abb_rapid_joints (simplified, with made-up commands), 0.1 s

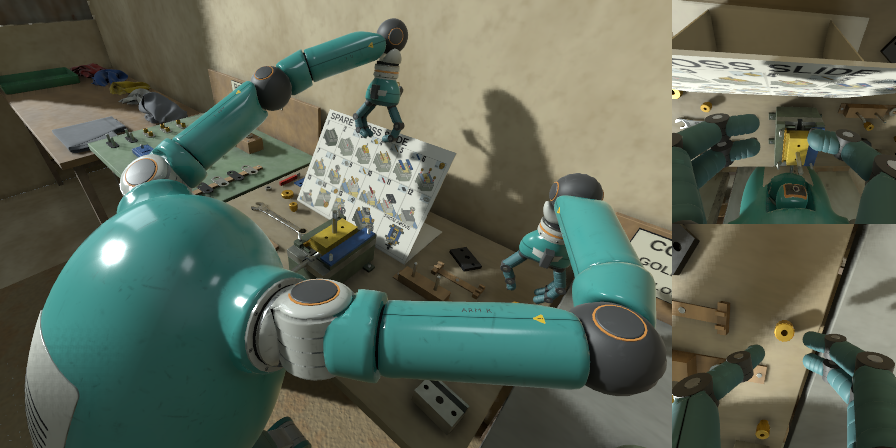R joints 105 88 -70 89 -80 93 -78, 536 -397 919, 0 0 -100, 25 -97 0, 35, tips 0 -27 146, 12 25 146, -12 25 146. L joints 142 33 -87 37 -58 113 -50, 577 57 1096, -19 -6 -98, 2 -100 6, 39, tips 0 29 130, 12 -28 131, -12 -28 131. Torso joints 378. Base. Camera -96 -437 1453, 58 54 -61, 69 -72 2
T_ROB_R: MoveAbsJ [104.7,88.1,-69.9,89.4,-79.9,92.7,-77.7], v10, fine, tool0;
T_ROB_R: g_MoveTo 35.0;
T_ROB_R: Set_thumb [0.0,-26.7,145.5];
T_ROB_R: Set_index [11.5,25.3,146.5];
T_ROB_R: Set_middle [-11.5,25.4,146.5];
T_ROB_L: MoveAbsJ [141.6,33.1,-86.9,37.1,-58.5,113.4,-49.6], v10, fine, tool0;
T_ROB_L: g_MoveTo 39.3;
T_ROB_L: Set_thumb [0.0,28.6,129.8];
T_ROB_L: Set_index [11.5,-27.9,130.7];
T_ROB_L: Set_middle [-11.5,-27.7,130.8];
Set_torso [378.0];
Set_base [0.0,0.0,0.0];

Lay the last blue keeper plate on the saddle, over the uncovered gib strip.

T_ROB_R: MoveAbsJ [103.6,87.9,-70.1,89.9,-80.3,91.4,-77.4], v50, fine, tool0;
T_ROB_R: Set_thumb [0.0,-26.9,145.5];
T_ROB_R: Set_index [11.5,25.4,146.4];
T_ROB_R: Set_middle [-11.5,25.5,146.4];
T_ROB_L: MoveAbsJ [141.7,36.2,-87.2,40.7,-57.9,112.8,-43.1], v150, fine, tool0;
T_ROB_L: Set_thumb [0.0,28.0,130.1];
T_ROB_L: Set_index [11.5,-27.6,130.6];
T_ROB_L: Set_middle [-11.5,-27.8,130.7];
Set_base [-0.1,-0.1,0.0];
